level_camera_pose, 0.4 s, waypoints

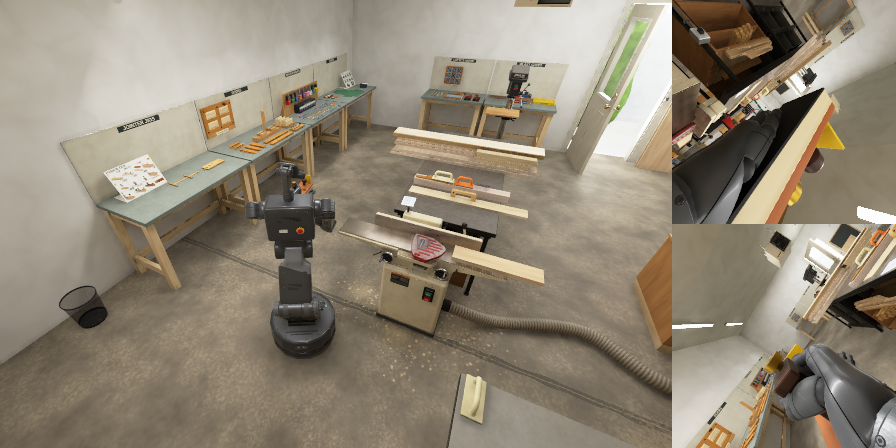R -341 1128 2031, -48 -16 86, 87 -7 48, 0, tips 16 48 116, 21 53 124, 5 35 119, -11 42 118, -28 54 109. L -265 1191 2120, 42 -89 21, -79 -47 -40, 28, tips 49 -106 74, 27 -143 97, 4 -153 102, -18 -145 98, -40 -122 85. Base. Camera 2289, -1 59 80, 100 1 0
R415782758452484586587493548000t500500500i500500500m500500500r500500500l500500500 L434798780542411521421453460028t500500500i500500500m500500500r500500500l500500500 B500500500

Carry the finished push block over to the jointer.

R415782758451485586587493548000t504529482i498472485l502498500 L434797780542412521421453460028t499500501l500501500 B496491500
